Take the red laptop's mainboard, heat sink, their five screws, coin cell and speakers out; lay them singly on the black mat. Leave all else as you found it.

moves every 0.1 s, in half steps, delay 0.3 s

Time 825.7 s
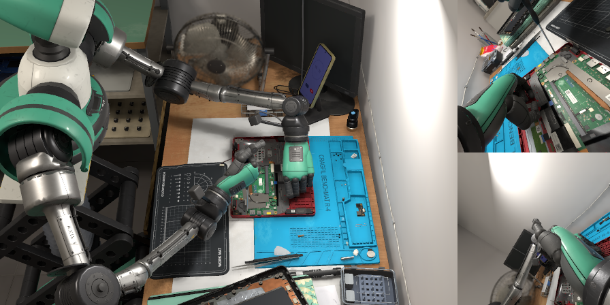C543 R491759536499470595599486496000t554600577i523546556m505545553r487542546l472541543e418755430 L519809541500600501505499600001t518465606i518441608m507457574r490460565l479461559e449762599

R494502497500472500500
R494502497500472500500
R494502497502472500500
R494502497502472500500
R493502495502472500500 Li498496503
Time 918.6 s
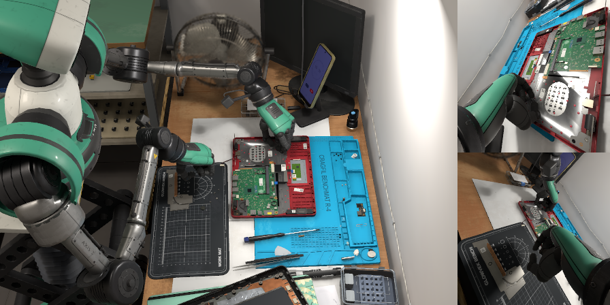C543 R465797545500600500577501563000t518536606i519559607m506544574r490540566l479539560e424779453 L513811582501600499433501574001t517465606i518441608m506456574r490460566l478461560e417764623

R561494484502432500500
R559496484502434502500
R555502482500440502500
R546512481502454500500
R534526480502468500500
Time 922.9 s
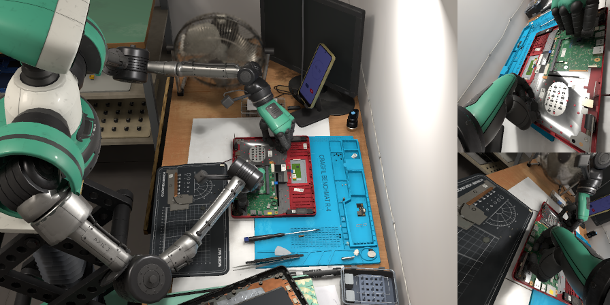C543 R490810536500600500505500600000t518537606i518557608m506543574r490540566l479539560e440768447 L513811582501600499433501574002t517465606i518441608m506456574r490460566l478461560e417764623

Rt500502498i500497498m500500499r500500499l500500499
Rt500504497i500495497m500500497r500500497l500500497
hold
Ri501496498m500500497r500500497l501500497
Rm500500497r500500497
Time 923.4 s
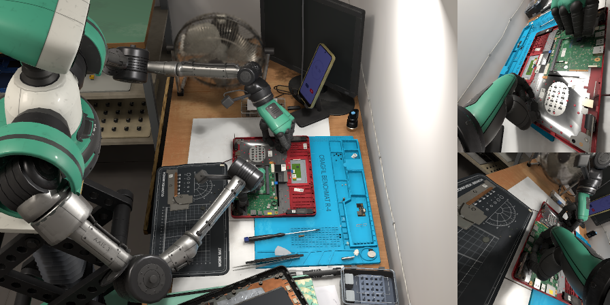C543 R490810536500600500505500600000t518539606i519553608m506544574r490540566l479539559e440768447 L513811582501600499433501574001t517465606i518441608m506456574r490460566l478461560e417764623

Rm500500497r500500497l501501498 Li499498503
Rm500500497r500500497l500500498
hold
Rm500500497r500501498l500501498
R500498500
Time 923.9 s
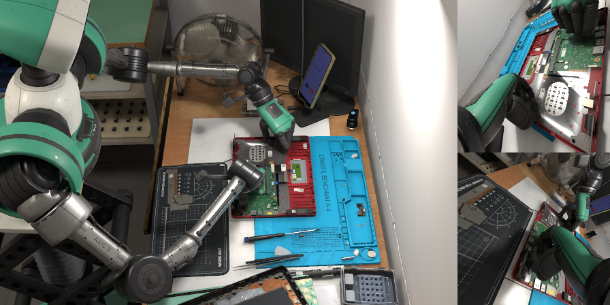C543 R490810536500600500505500600000t517540606i519552607m507544569r490540561l479540555e440768447 L513811582501600499433501574001t517465606i518441608m506456574r490460566l478461560e417764623

R500496500
R502494500m500501499r500501499
R502490500
R500486500r499501499
R500484500
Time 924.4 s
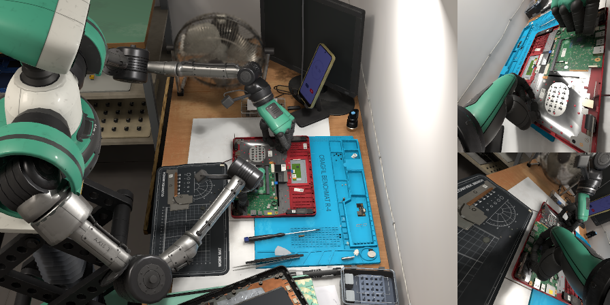C543 R490809536500600500505500600000t517540605i519552608m507544565r490541558l479541552e440768447 L513810582501600499433501574001t517465606i518441608m506456574r490460566l478461560e417764623

R502482500 Li499497503
R502482500
R500488500r500501500
Li499497502
hold
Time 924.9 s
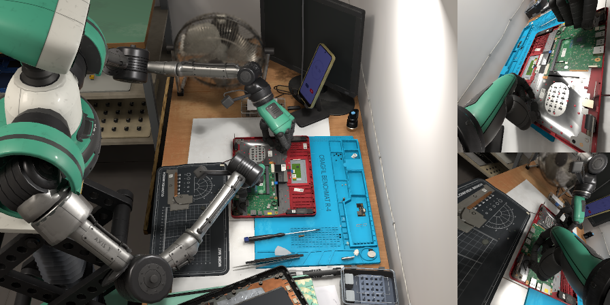C543 R490805536500600500505500600000t517540605i519552608m507545564r490542557l479541552e441767447 L513810582501600499433501574001t517465606i518441608m506456574r490460566l478461560e417764623

hold
R500498502
R500496502
R496494502
R490494503
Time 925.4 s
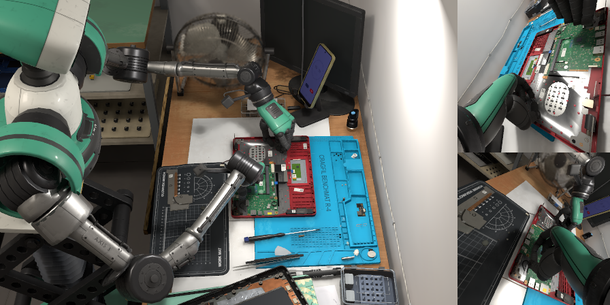C543 R490804536500600500505500600000t517540605i519552608m507545564r490542558l479541552e441766447 L513810582501600499433501574001t517465606i518441608m506456574r490460566l478461560e417764623

R480494504
R473494507500498502500
R463496510
R457496512
R453498513500500500500 Li499497503
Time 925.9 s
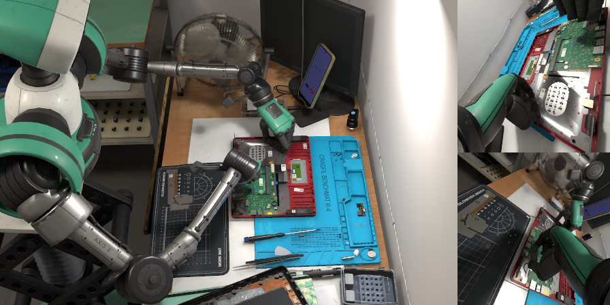C543 R486803537500600500505500600000t517540605i519552608m507545564r490542558l479541552e440767446 L513811582501600499433501574001t517465606i518441608m506456574r490460566l478461560e417764623

R451500513
R451500511
R453500511
R457502510
R461506512
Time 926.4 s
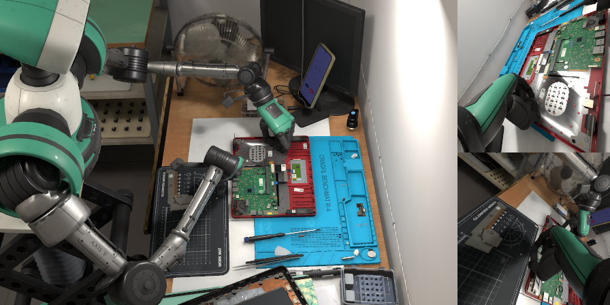C543 R474802540500600500504500600000t517540605i519552608m507545564r490542558l479541552e436769444 L513810582501600499433501574001t517465606i518441608m506456574r490460566l478461560e417764623

R469512509
R477516506
R486522503
R492524503
R498524502
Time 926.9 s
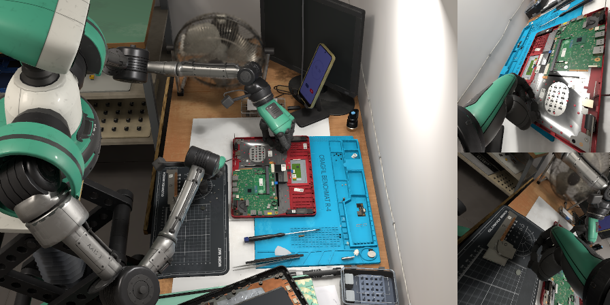C543 R465804542499600500504500600000t517540605i519552608m507545564r490542558l479541552e433772443 L513810582501600499433501574001t517465606i518441608m506456574r490460566l478461560e417764623

R500520502
R500514502
R500508500
R500504500
R502502500
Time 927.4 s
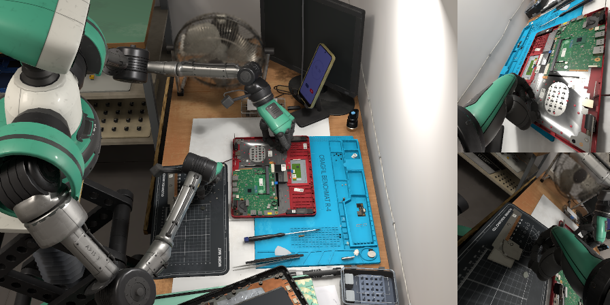C543 R464810542499600500504500600000t517540605i519552608m507545564r490542558l479541552e431773443 L513810582501600499433501574001t517465606i518441608m506456574r490460566l478461560e417764623

hold
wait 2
R500502500
R500508500
R500510500
R502508500
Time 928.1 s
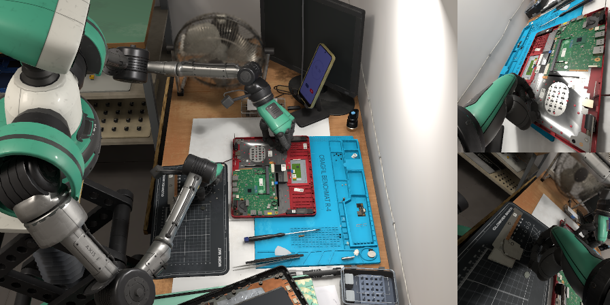C543 R464810542499600500504500600000t517540605i519552608m507545564r490542558l479541552e431773443 L513810582501600499433501574001t517465606i518441608m506456574r490460566l478461560e417764623

R502506500
hold
R500506502
hold
R500500500
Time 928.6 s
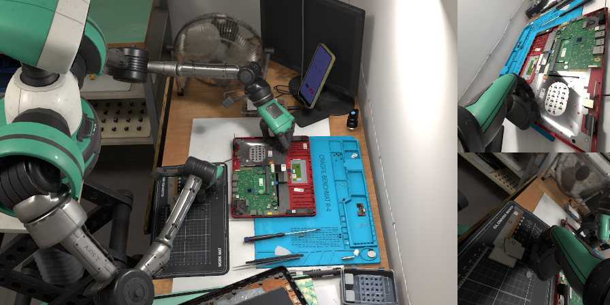C543 R464812542499600500504500600000t517540605i519552608m507545564r490542558l479541552e430773443 L513810582501600499433501574001t517465606i518441608m506456574r490460566l478461560e417764623

hold
hold
hold
hold
hold
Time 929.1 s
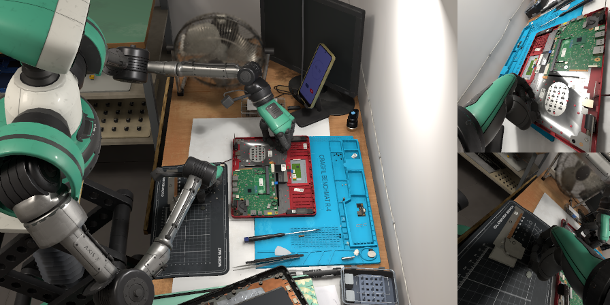C543 R464812542499600500504500600000t517540605i519552608m507545564r490542558l479541552e430773443 L513810582501600499433501574001t517465606i518441608m506456574r490460566l478461560e417764623

Rt501502500i500499499m500499502r500499501l500500501 Li499497502
Rt500500501i499501500m500499505r500498504l501498503
Rt500496501i499504500m500500506r500500504l501497503
Rt500494501i499506500r500500504l501498503
Rm500500502r500500502
Rm500500502r500500502l500500501
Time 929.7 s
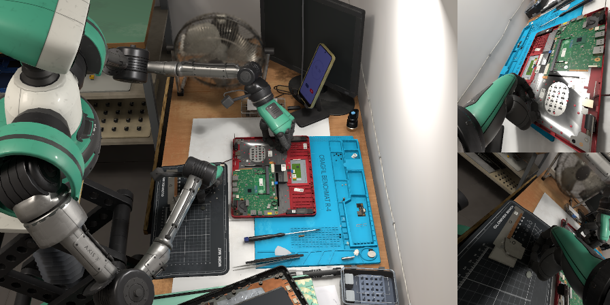C543 R464812542499600500504500600000t518540606i519553608m507543568r490541560l479540555e430773443 L513811582501600499433501574002t517465606i518441608m506456574r490460566l478461560e417764623

Rt500501500m499500502r500500502l500500501
Rt500501500m499500502r500500502l500500501
Rm500500502l500500501
Rr500499501l500500501 Li499498503
Rr500499501
Rt500497500i500503500m500500501l501501501
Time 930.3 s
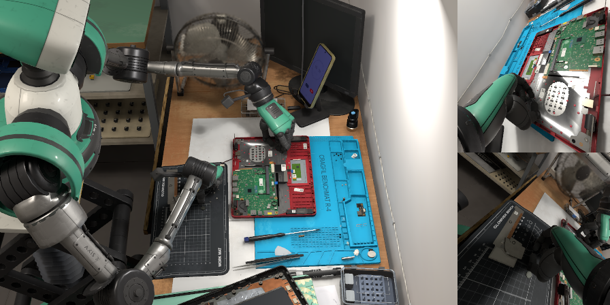C543 R464812542499600500504500600001t518535606i518559608m506544574r490541565l478538558e430773443 L513810582501600499433501574001t517465606i518441608m506456574r490460566l478461560e417764623

R502498500
R502494500t500497500l500501501
R500486500
R500478500
R500466500
R502456500
R512454503
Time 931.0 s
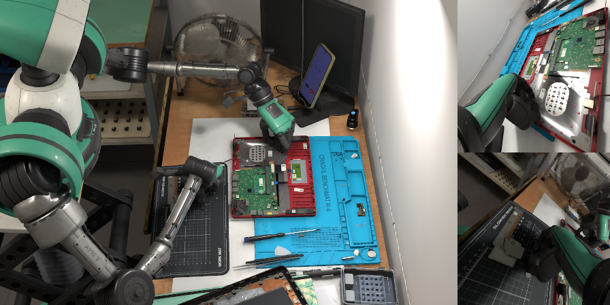C543 R464810542499600500504500600005t517532606i518562608m506544574r490540566l478539559e431773443 L513810582501600499433501574001t517465606i518441608m506456574r490460566l478461560e417764623

R524460504 Li499497502
R547476505
R565490506
R581502508
R587508509
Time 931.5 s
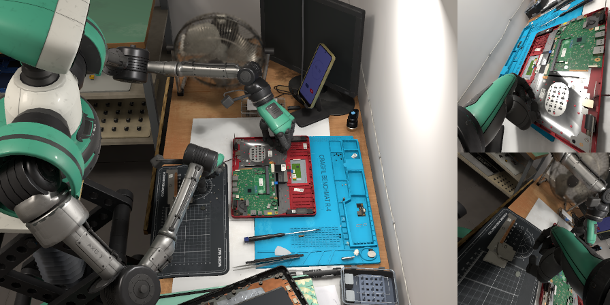C543 R466801542500600500504500600005t517532606i518562608m506544574r490540566l478539560e434771444 L513810582501600499433501574001t517465606i518441608m506456574r490460566l478461560e417764623

R591510509
R591510509
R593510509
R591512509
R585512508
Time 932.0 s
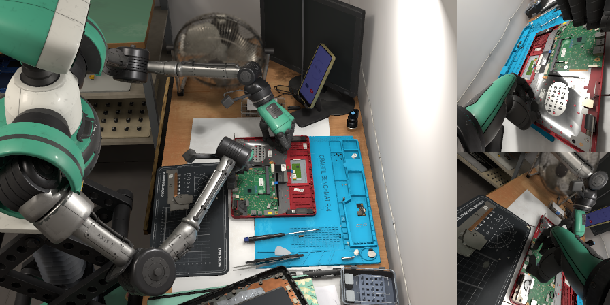C543 R486801544499600500504500600005t517532606i518562608m506544574r490540566l478539560e442767452 L513811582501600499433501574001t517465606i518441608m506456574r490460566l478461560e417764623

R575514509
R559516506
R539520504
R518518502500502498500 Li499497503
R508512501
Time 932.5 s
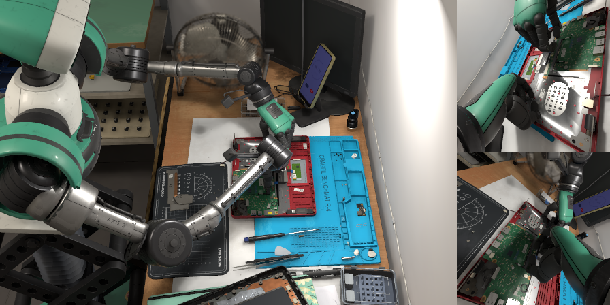C543 R508804546499600500504500600005t517532606i518562608m506544574r490540566l478539560e451759465 L513811582501600499433501574001t517465606i518441608m506456574r490460566l478461560e417764623

R502506500
R500504500
hold
hold
hold
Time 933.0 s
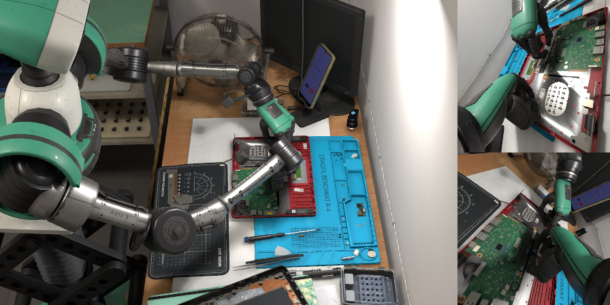C543 R513807547500600500505500600005t517532606i518562608m506544574r490540566l478539560e452758469 L513810582501600499433501574001t517465606i518441608m506456574r490460566l478461560e417764623

R502502500
R504506502
R507508505
R507508505
R504508504
R502508502
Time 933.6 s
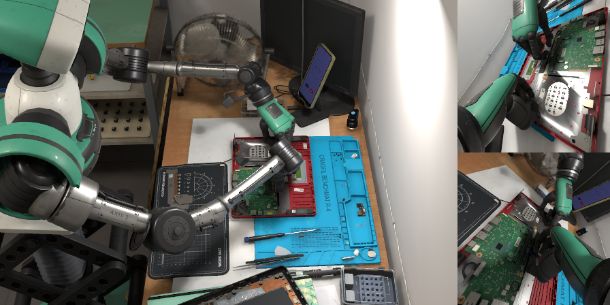C543 R514808547500600500505500600005t517532606i518562608m506544574r490540566l478539560e452757470 L513810582501600499433501574001t517465606i518441608m506456574r490460566l478461560e417764623

hold
R500506500
R500506500
R500506500
R500504500
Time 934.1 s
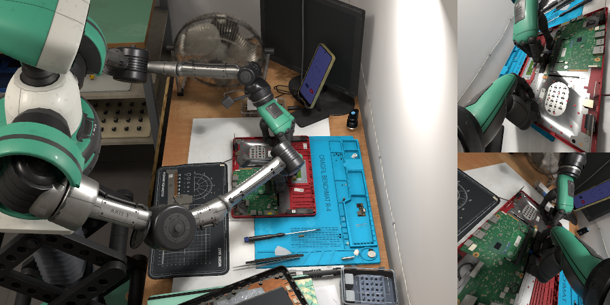C543 R514810548500600500505500600005t517532606i518562608m506544574r490540566l478539560e452757471 L513810582501600499433501574001t517465606i518441608m506456574r490460566l478461560e417764623

R500504500
R500506500 Li499498503
R500500500
Ri499501501
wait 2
Li499497502
hold
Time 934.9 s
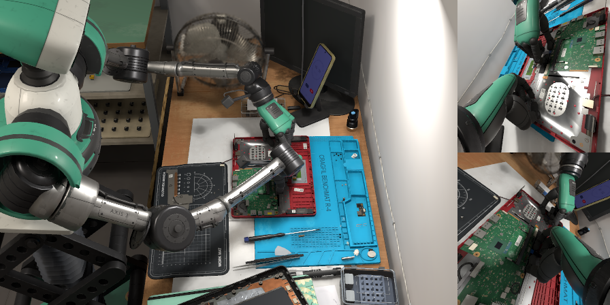C543 R514811547500600500505500600005t517532606i518562608m506544574r490540566l478539560e452758471 L513810582501600499433501574001t517465606i518442608m506456574r490460566l478461560e417764623

Rt500505500i501495500
hold
Ri501495500
Rt500497500i500495500
Rt500497500i500499500
R502504500t500501498i500498498m500500499r500500499l501500499
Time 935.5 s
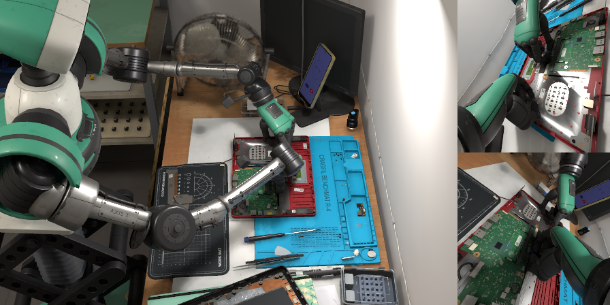C543 R514811547500600500505500600000t517536606i519557608m506544574r490540566l478539560e452758471 L513810582501600499433501574001t517465606i518441608m506456574r490460566l478461560e417764623

Rt501504498i501497498m500500497r500500497l501500497
hold
Rt500503499i500496499m500500497r500500497l501500497
Rt500503499m500500497r500500497
Ri501496498m500500497l500500498
Rm500500497r500500497l500500498
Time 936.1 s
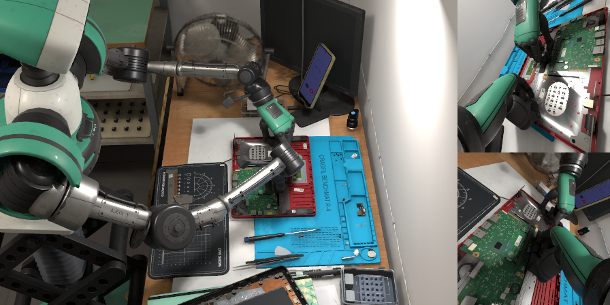C543 R514811548500600500505500600000t518536605i519555607m507544572r490540563l479539557e452758471 L513810582501600499433501574001t517465606i518441608m506456574r490460566l478461560e417764623

R500504500m500500497l500500498
Rm500500497r500501497l500501498
Rm500500497l500501498
hold
Ri500496499m500501498r500501499l500501499
hold
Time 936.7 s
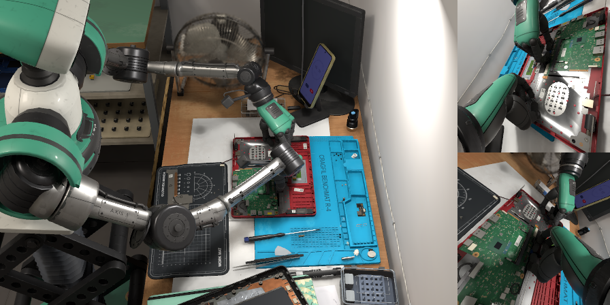C543 R514811548500600500505500600000t518536605i519555607m507544566r490540558l479540553e452758471 L513810582501600499433501574001t517465606i518441608m506456574r490460566l478461560e417764623

hold
R502500500m500500499r499501499l500501499
hold
R502498500
R500496498
R502492498
R502494498t500502500m500500501r500501501l501499501
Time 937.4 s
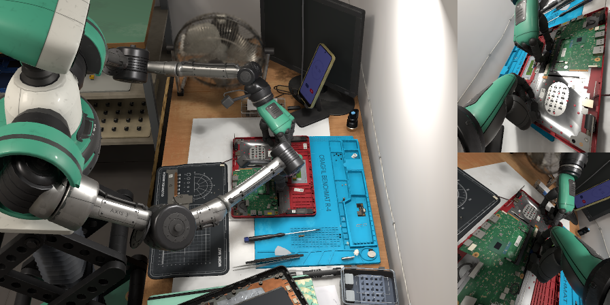C543 R514811548500600500505500600000t518536605i519555607m507545563r490542556l478542551e452757471 L513810582501600499433501574001t517465606i518441608m506456574r490460566l478461560e417764623

R504490500m500500502r500500501
R504490500r500500501l501499502
R504488500m500500502r500500501
R506488499
R506486499
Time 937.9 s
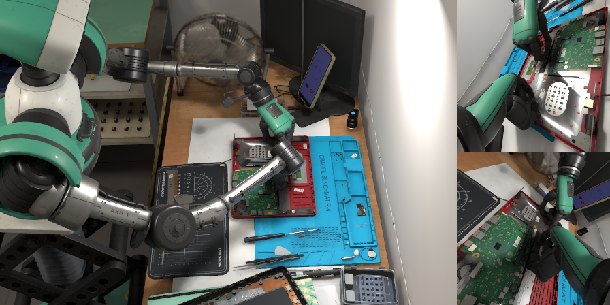C543 R514809548500600500505500600000t518538605i519554607m507545564r490542557l478541552e452757471 L513810582501600499433501574002t517465606i518441608m506456574r490460566l478461560e417764623

R506486499
R506486499
R508488499
R508488499
R508488499 Li499499503
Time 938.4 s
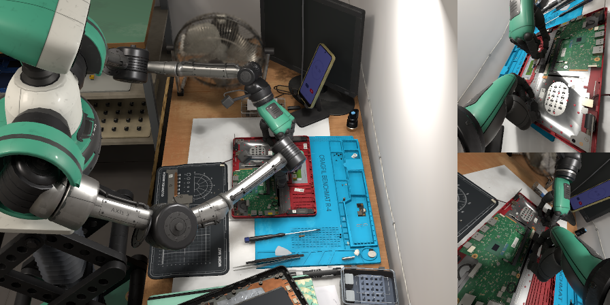C543 R515807547499600500505500600000t518537606i519554608m507545565r490542558l479541553e453756471 L513810582501600499433501574002t517465606i518441608m506456574r490460566l478461560e417764623

R510488499
R510490499
R508492499
R506496499 Li499498502
Rt500504498i501495497
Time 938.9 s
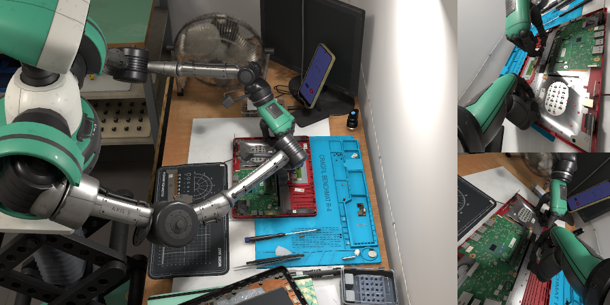C543 R516805547499600500505500600000t518537606i519555608m507545565r490542558l479541553e454755471 L513810582501600499433501574001t517465606i518441608m506456574r490460566l478461560e417764623

R504498500m500500499r500500499l500501499
R504498500
Li499499501
Rm500500498r500501499l500500499
hold
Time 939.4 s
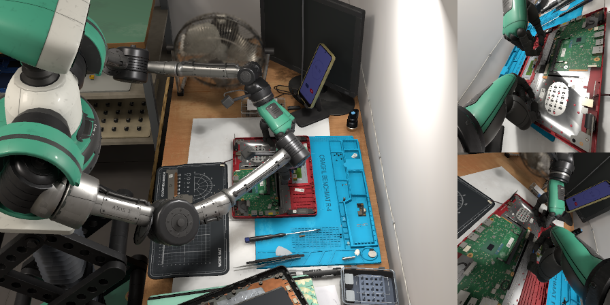C543 R517804547500600500505500600000t518536606i519555608m507545565r490542557l478541552e454754472 L513810582501600499433501574002t517465606i518441608m506456574r490460566l478461560e417764623

hold
R500502500t500502499i501496498m500500501
R498504500i501497499m500500502r500499501l501499502
R494506501m500499503r500499502
R492510499m500499503r500499503l501499503
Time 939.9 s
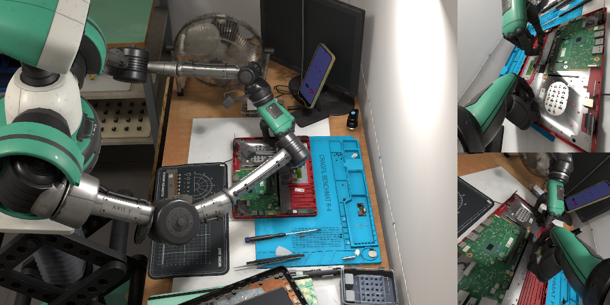C543 R517804547500600500505500600000t518536606i519555608m507545563r490543556l478542551e454754472 L513810582501600499433501574002t517465606i518441608m506456574r490460566l478461560e417764623

R490512499t499502499m500500503
R492514501
R494514501
R494516501t500503499i500497498
R496514500i500497498m500500499r500500499l500500499
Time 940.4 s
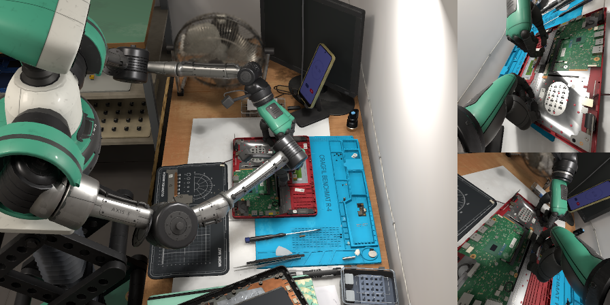C543 R515806547500600500505500600000t518536606i519555608m507544567r490542560l479540554e453756471 L513810582501600499433501574002t517465606i518441608m506456574r490460566l478461560e417764623

R496514500t500503499i500496498m500500498
R498510500r500500498l500501499
R498508500l500501499
R500506500t501503499m500500499 L498508502
R500508500
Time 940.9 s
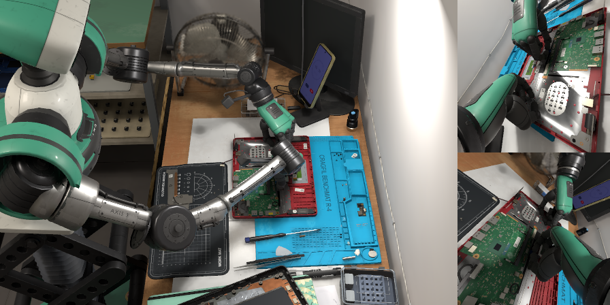C543 R514810547500600500505500600000t517538606i519554608m507544566r490542559l479540553e452757471 L513811582501600499433501574002t517465606i518441608m506456574r490460566l478461560e417764623

Li500500502
R500510500 L498510502
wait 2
R500510500t500501500i500499500m500500502r500500502l501500501
Rt500497500i499505500m499501504l501499504
Rt500495502i499508501m500500504r500499506l501498506
Rt500494502i499508501m500500503r500500504
Rt500495502m500500502r500501503
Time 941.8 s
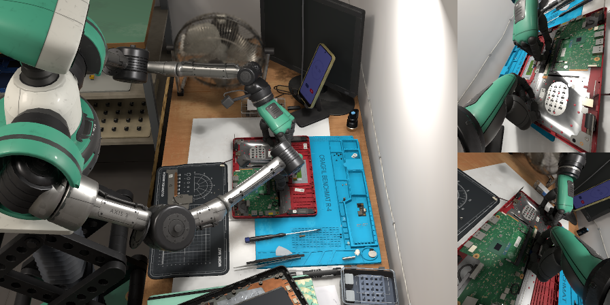C543 R514810547500600500505500600000t517537605i519553607m507544566r490542559l479541553e452758471 L513810582501600499433501574001t517465606i518441608m506456574r490460566l478461560e417764623

Ri499503501m500500502r500500502l500500501 Li499499502
Ri499502501m500500502l500500501
Rm500500502
Rt501499500i500502501m500500502r500499501 L498510502
hold
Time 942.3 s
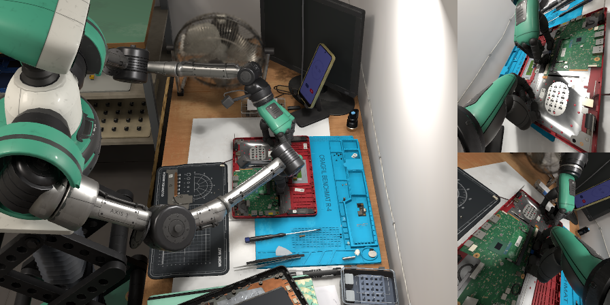C543 R514811547500600500505500600006t517531606i518562607m507544572r490541565l479539560e452758471 L513810582501600499433501574001t517465606i518441608m506456574r490460566l478461560e417764623

Rt500496501i499505501m500500501
Rt499491500i498511500m500499501
R500498502t499491500i498512500
R500492504t499493500 Li499499501
R499486510t500498500i499506501
R500482524t500501500i500498500
R500480538500498500500t500502500i500496500 Li499498502
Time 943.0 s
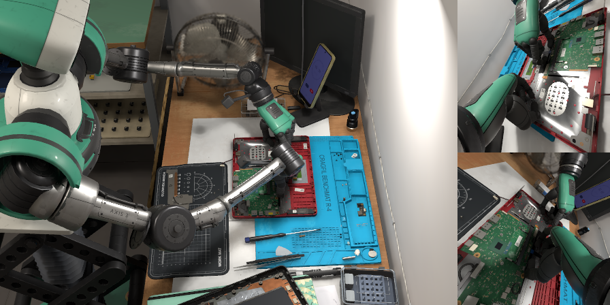C543 R514810547500600500505500600021t517522606i516574607m507543574r490540566l479539560e452758471 L513810582501600499433501574001t517465606i518442608m506456574r490460566l478461560e417764623

R499482550t500502500i501496500e514474535
R497488553e514470535
R498498542i500499500e511474529
R499506528e506484521
R499510514e503492512
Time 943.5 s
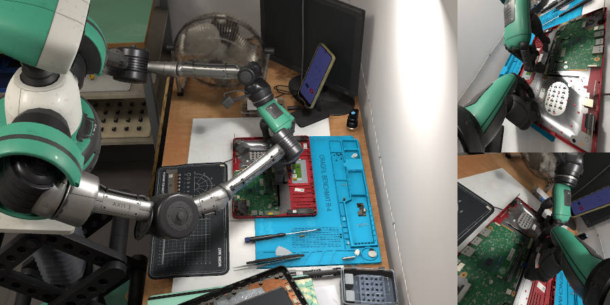C543 R514806556500600500504500600019t517523606i517571608m507543574r490540566l479539560e453755476 L513811582501600499433501574001t517465606i518441608m506456574r490460566l478461560e417764623

R503508506e502494504
hold
hold
R500502500
hold
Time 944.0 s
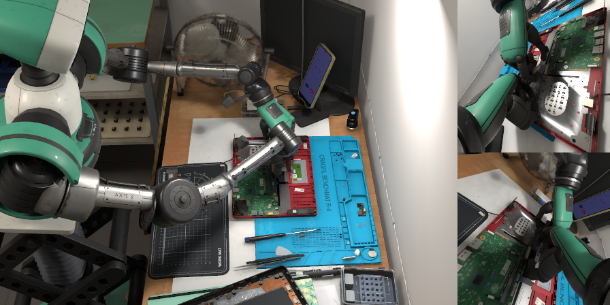C543 R514808561500600500504500600018t517524606i517570608m507543574r490540566l479539560e455750481 L513811582501600499433501574001t517465606i518441608m506456574r490460566l478461560e417764623

hold
hold
R502502500
R504506502500498500500
R506508503
R506508503e505488508 Li499498503
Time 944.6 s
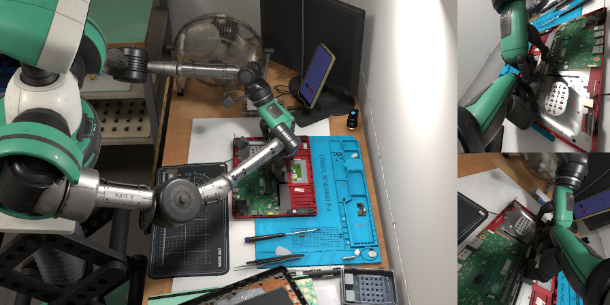C543 R514808561500600500504500600018t517524606i517570608m507543574r490540566l479539560e455750481 L513811582501600499433501574001t517465606i518441608m506456574r490460566l478461560e417764623

R506508501e506488503
R504508500e506490501
Re502496500
R500504500
R500506500
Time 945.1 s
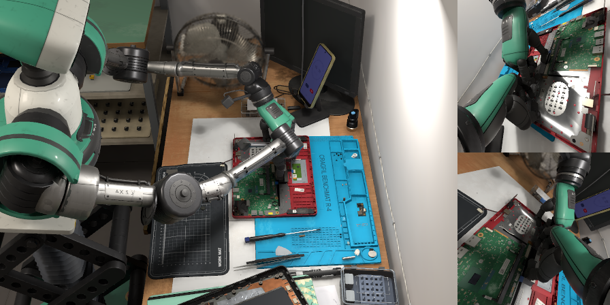C543 R515810561500600500504500600018t517524606i517570608m507543574r490540566l479539560e456748483 L513810582501600499433501574001t517465606i518442608m506456574r490460566l478461560e417764623

R500506500e504494500
R500506500e506490499
R502500500e498504500
Li499497502
hold
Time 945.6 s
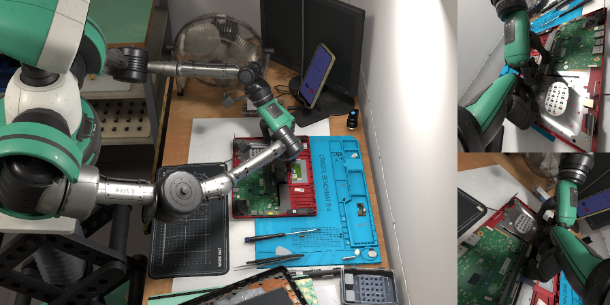C543 R515811561500600500504500600018t517524606i517570607m507543574r490540566l479539560e457747482 L513810582501600499433501574001t517465606i518441608m506456574r490460566l478461560e417764623

hold
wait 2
Rt501504500i501495500
hold
R500502500i500495500
Rt499498500i500495500
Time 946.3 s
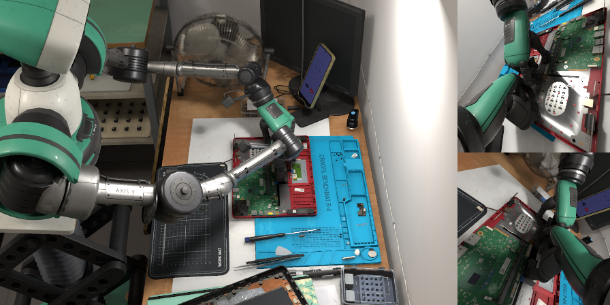C543 R515811561500600500504500600017t517524606i517570608m507543574r490540566l479539560e456748483 L513811582501600499433501574001t517465606i518441608m506456574r490460566l478461560e417764623

R500504500t499499499i500499499
Rt500503498i501497498m500500498r500500498l500500499
R502504500t501507498i501494497m500500497r500500497l500500497
Rm500500497l501500497
Rt500506499i501492498m500500497r500500497
